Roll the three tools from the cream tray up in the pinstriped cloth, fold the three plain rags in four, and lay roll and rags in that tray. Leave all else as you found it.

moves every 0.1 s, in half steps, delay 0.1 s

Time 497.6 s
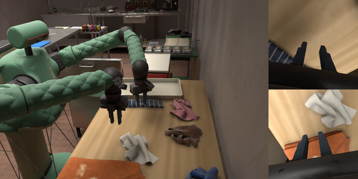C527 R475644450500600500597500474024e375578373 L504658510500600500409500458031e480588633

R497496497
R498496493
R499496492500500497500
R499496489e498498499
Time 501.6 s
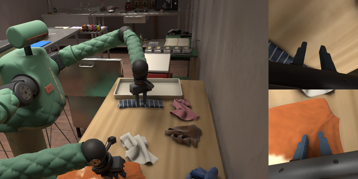C527 R482675403533588533594472479025e340629359 L504658510500600500409500458031e480588633

R523542519505502504500e541574503
R526550522503504505500e543566505
R532554524505504504500e545560506
R535558524505506504500e542550506
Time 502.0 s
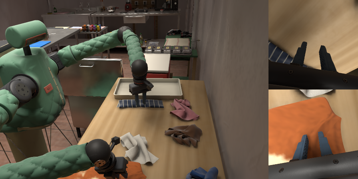C527 R484676404528590535595479478025e346638360 L504658510500600500409500458031e480588633

R500500500500500500500e504504501 L500500500
L500500500
hold
hold
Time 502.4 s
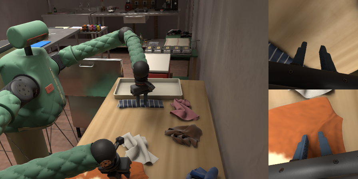C527 R485676404525590535596482478025e347638360 L505659510500600501409500458031e480588633

hold
R499494507
R498484506
R498462506 L499498502
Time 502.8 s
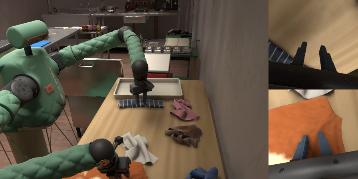C527 R484675404527590535595480478024e346637360 L504658510500600500409500458031e480588634

R497444503
R496444502497500500500
R497454503495500503500
R505468509488500508500
